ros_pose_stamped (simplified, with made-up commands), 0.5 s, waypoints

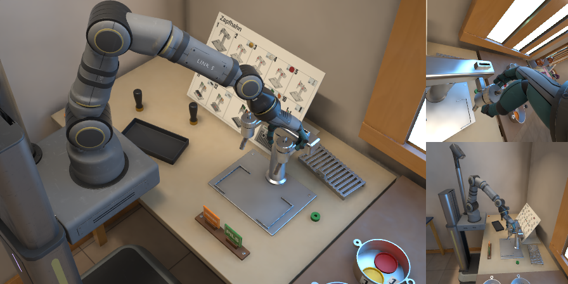R 402 -313 256, -1 1 -100, 58 -81 -1, 53, tips 13 7 104, 20 72 105, 5 72 105. Base. Camera -340 -810 1198, 48 48 -73, 72 -70 1
pose: {position: {x: 0.4023, y: -0.3134, z: 0.2561}, orientation: {x: -0.952, y: -0.307, z: 0.002, w: 0.005}}
gripper: {position: 0.0527}
thumb: {thumb_x: 0.0129, thumb_y: 0.0065, thumb_z: 0.1042}
index: {index_x: 0.0203, index_y: 0.0720, index_z: 0.1053}
middle: {middle_x: 0.0053, middle_y: 0.0716, middle_z: 0.1053}
base: {forward: 0.0000, left: 0.0000, turn_left: 0.000}

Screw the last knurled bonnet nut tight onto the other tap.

pose: {position: {x: 0.4027, y: -0.3144, z: 0.2576}, orientation: {x: -0.747, y: -0.664, z: 0.001, w: 0.002}}
gripper: {position: 0.0530}
thumb: {thumb_x: 0.0130, thumb_y: 0.0066, thumb_z: 0.1042}
index: {index_x: 0.0202, index_y: 0.0722, index_z: 0.1050}
middle: {middle_x: 0.0054, middle_y: 0.0719, middle_z: 0.1054}
base: {forward: -0.0002, left: -0.0001, turn_left: 0.000}
